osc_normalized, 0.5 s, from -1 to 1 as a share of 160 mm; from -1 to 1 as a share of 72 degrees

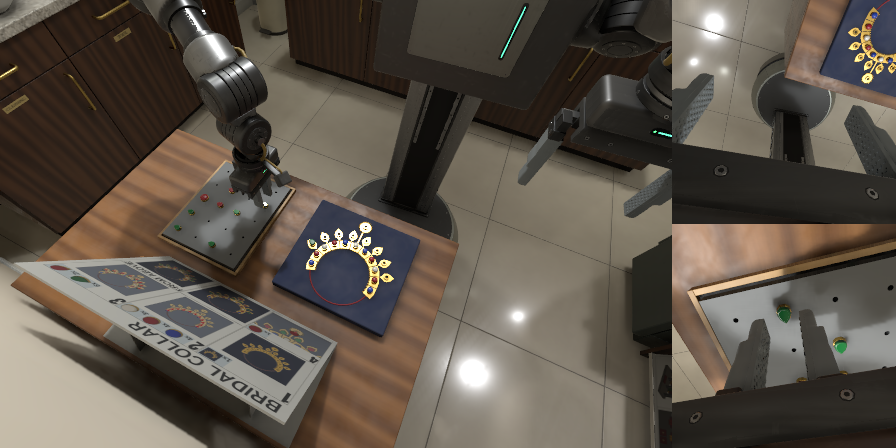R 467 -314 59, 0 0 -100, 100 -7 0, 26. L 500 180 382, 0 0 -100, 0 -100 0, 110. Base. Camera 826 -6 679, -49 -17 -85, -37 93 3

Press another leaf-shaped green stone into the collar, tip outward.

[-0.003, 0.007, -0.151, 0.000, 0.000, 0.000, 0.52, 0.000, 0.000, 0.000, 0.000, 0.000, 0.000, -1.00, 0.000, 0.000, 0.000]
